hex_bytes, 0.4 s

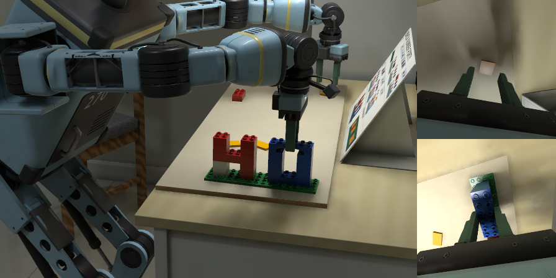R 186 541 1371, 0 100 0, -27 0 -96, 30. L 382 595 2055, 0 100 0, 78 0 -63, 46. Base. Camera 1436, 0 36 93, 100 0 0

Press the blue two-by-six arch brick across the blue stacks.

7FF7FE79C8018077FDFF680280D8B47FE8017F2943800800800
